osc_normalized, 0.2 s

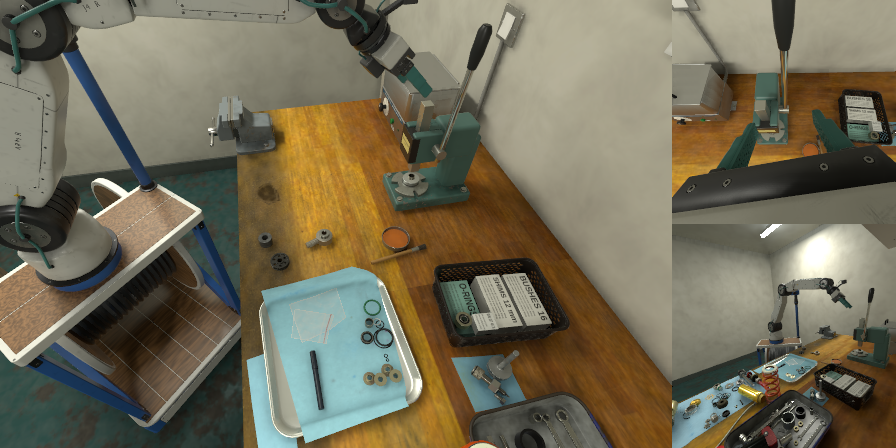R 801 543 1224, 49 50 -71, 80 -58 15, 76. Camera 1033 -82 1557, -36 54 -76, 83 55 0

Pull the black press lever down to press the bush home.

[0.000, 0.004, 0.005, 0.000, 0.000, 0.000, -0.38]
